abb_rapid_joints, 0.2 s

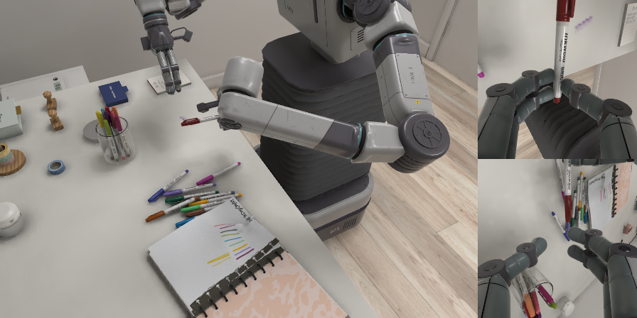R joints 72 19 -53 110 72 -81 -9, 582 96 933, 6 64 -77, 7 76 64, 23, tips 0 -21 146, 12 19 147, -12 19 147. L joints 49 62 -34 112 -81 85 -59, 483 190 874, -6 -55 -83, -10 -83 56, 4, tips 0 11 144, 12 -10 146, -12 -10 146. Torso joints 152. Camera 800 910 1530, -31 -62 -72, -89 45 0
T_ROB_R: MoveAbsJ [71.9,19.3,-53.3,110.1,72.3,-81.4,-9.3], vmax, fine, tool0;
T_ROB_R: g_MoveTo 22.7;
T_ROB_R: Set_thumb [0.0,-20.6,145.8];
T_ROB_R: Set_index [11.5,19.2,146.7];
T_ROB_R: Set_middle [-11.5,19.2,146.7];
T_ROB_L: MoveAbsJ [49.2,61.8,-33.6,111.6,-81.1,84.7,-59.4], vmax, fine, tool0;
T_ROB_L: g_MoveTo 3.8;
T_ROB_L: Set_thumb [0.0,11.3,144.3];
T_ROB_L: Set_index [11.5,-9.6,146.1];
T_ROB_L: Set_middle [-11.5,-9.6,145.8];
Set_torso [152.1];

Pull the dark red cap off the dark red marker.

T_ROB_R: MoveAbsJ [71.5,18.6,-54.0,109.6,71.3,-80.6,-9.3], vmax, fine, tool0;
T_ROB_R: g_MoveTo 23.1;
T_ROB_R: Set_thumb [0.0,-20.5,146.0];
T_ROB_R: Set_index [11.5,19.7,147.1];
T_ROB_R: Set_middle [-11.5,19.7,147.1];
T_ROB_L: MoveAbsJ [49.7,58.0,-33.9,109.5,-80.5,82.7,-58.4], vmax, fine, tool0;
T_ROB_L: g_MoveTo 0.0;
T_ROB_L: Set_thumb [0.0,-11.7,131.5];
T_ROB_L: Set_index [11.5,8.3,136.7];
T_ROB_L: Set_middle [-11.5,7.7,137.3];
